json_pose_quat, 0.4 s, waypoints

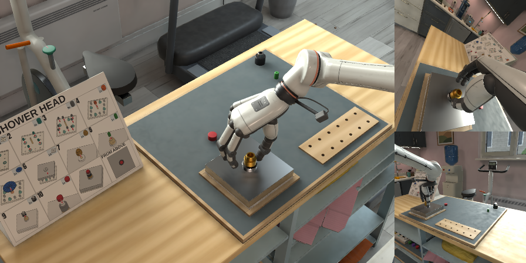R 539 180 957, 6 11 -99, 42 90 13, 52, tips 18 26 177, 33 100 178, 9 99 178, -14 57 93, -31 56 84. Base. Camera -119 938 2008, 54 -48 -69, -67 -75 0
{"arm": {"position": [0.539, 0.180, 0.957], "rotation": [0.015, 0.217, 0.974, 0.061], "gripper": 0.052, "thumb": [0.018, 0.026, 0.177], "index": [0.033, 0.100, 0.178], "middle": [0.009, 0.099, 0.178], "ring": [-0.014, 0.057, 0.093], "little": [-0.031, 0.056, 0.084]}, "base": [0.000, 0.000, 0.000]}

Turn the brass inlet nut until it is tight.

{"arm": {"position": [0.516, 0.198, 0.957], "rotation": [0.016, 0.218, 0.974, 0.064], "gripper": 0.040, "thumb": [0.022, 0.039, 0.175], "ring": [-0.014, 0.056, 0.093], "little": [-0.030, 0.056, 0.083]}}
